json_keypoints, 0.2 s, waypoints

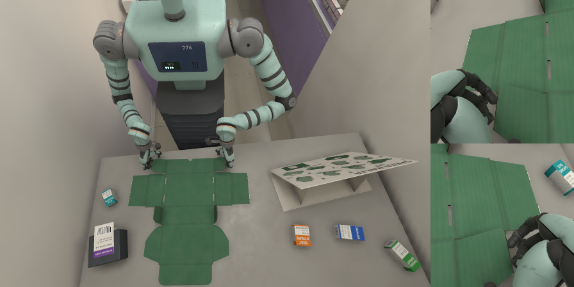R 327 -165 852, -12 38 -92, 67 -65 -35, 31, tips 13 10 91, 13 70 91, 5 37 63. L 317 146 851, -10 -39 -92, -73 -59 33, 31, tips 13 -10 91, 13 -70 91, 5 -36 63. Base. Camera 648 152 1713, -43 -4 -90, -1 100 -4
{"right": {"points": [340.7, -210.7, 962.3, 309.8, -148.6, 861.1, 344.0, -181.5, 843.2], "thumb": [13.1, 10.3, 90.7], "index": [12.7, 70.2, 90.8], "middle": [5.4, 36.9, 62.6]}, "left": {"points": [328.7, 192.3, 960.8, 298.4, 130.6, 859.2, 335.6, 160.7, 842.5], "thumb": [13.0, -10.0, 90.7], "index": [12.7, -70.3, 90.8], "middle": [5.1, -36.1, 62.7]}, "base": [0.0, 0.0, 0.000]}

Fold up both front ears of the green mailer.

{"right": {"points": [340.8, -204.5, 947.3, 311.6, -156.4, 838.7, 342.5, -189.9, 825.9], "thumb": [13.0, 10.1, 90.6], "index": [14.4, 61.7, 90.4], "middle": [4.6, 36.8, 62.3]}, "left": {"points": [330.1, 185.9, 946.6, 300.9, 137.3, 838.2, 333.5, 169.1, 825.5], "thumb": [13.0, -9.8, 90.5], "index": [14.2, -62.0, 90.2], "middle": [4.4, -36.8, 62.3]}, "base": [-0.1, 0.1, 0.000]}
